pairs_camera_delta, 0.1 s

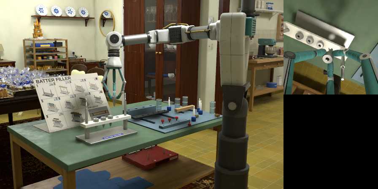R -140 12 1624, 1 100 0, 83 -1 55, 21, tips 0 -19 199, 9 5 199, -18 10 199. Base. Camera 507, 0 -98 -19

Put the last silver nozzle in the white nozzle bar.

position x=+14 y=+40 z=-10 rotation rx=-2.3 ry=+1.9 rz=-0.4 grip=-15 thumb thumb_x=+0 thumb_y=+7 thumb_z=-2 index index_x=-6 index_y=-4 index_z=-2 middle middle_x=+10 middle_y=-8 middle_z=-4 | base forward=+0 left=+0 turn_left=+0.0
